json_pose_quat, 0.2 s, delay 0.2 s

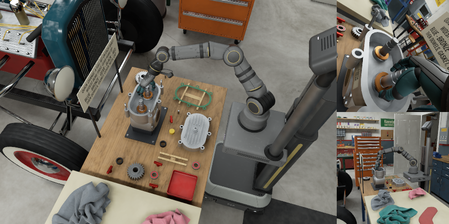R 607 57 939, -1 -1 -100, 64 77 -2, 53, tips 13 7 104, 18 72 105, 3 72 105. Base. Camera 273 860 2028, 15 -54 -83, -96 -28 1
{"arm": {"position": [0.607, 0.057, 0.939], "rotation": [0.002, -0.342, -0.940, 0.009], "gripper": 0.053, "thumb": [0.013, 0.007, 0.104], "index": [0.018, 0.072, 0.105], "middle": [0.003, 0.072, 0.105]}, "base": [0.000, 0.000, 0.000]}

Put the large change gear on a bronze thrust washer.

{"arm": {"position": [0.607, 0.058, 0.998], "rotation": [0.003, -0.342, -0.940, 0.009]}}
